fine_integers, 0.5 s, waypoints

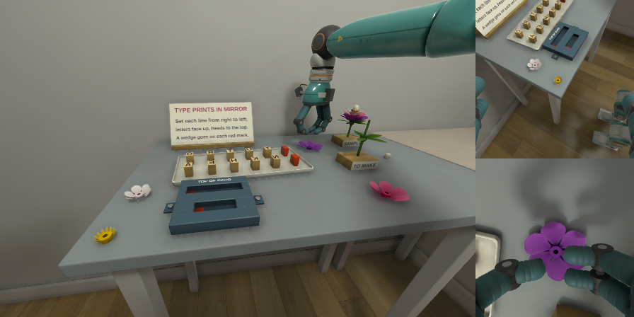R 613 -385 46, 0 1 -100, 19 -98 -1, 15, tips 0 -17 129, 12 16 130, -12 15 131. L 362 234 241, 28 -68 -67, -95 -32 -7, 126, tips 0 75 145, 12 -74 147, -12 -74 147. Base. Head -17 26. Camera 194 -27 209, 86 -26 -44, -29 -96 0
61253,-38512,4584,-31167,-2936,38,1509,0,-1671,12910,1151,1554,13039,-1152,1543,13054,36181,23427,24109,20420,-15170,9576,12610,0,7515,14544,1152,-7409,14653,-1151,-7409,14653,0,0,0,-2979,4530

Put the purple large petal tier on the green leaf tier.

61002,-38589,421,-31183,-3015,-57,1511,0,-1695,12923,1151,1545,13032,-1152,1591,13039,36180,23427,24093,20415,-15164,9576,12610,0,7516,14543,1151,-7410,14652,-1152,-7410,14652,-1,0,0,-2976,4527
